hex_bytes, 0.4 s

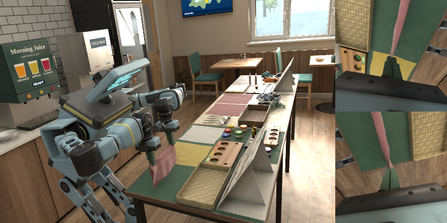R -142 609 1061, 10 99 -5, 89 -11 -45, 2. L -51 609 1243, 10 99 -4, -88 11 46, 2. Base. Camera 769, -4 33 94, 99 12 0

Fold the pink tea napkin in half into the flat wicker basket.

7FF82574F7C0806800FF17FF7D77518457FD802FFF800800800
